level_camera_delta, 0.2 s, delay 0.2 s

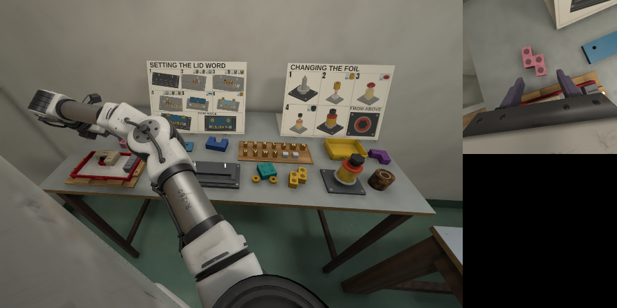R -454 429 545, 11 85 52, 98 -1 -20, 66. Base. Camera 510, 0 70 72, 100 0 0

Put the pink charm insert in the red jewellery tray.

R501506507502502500482 B500500500
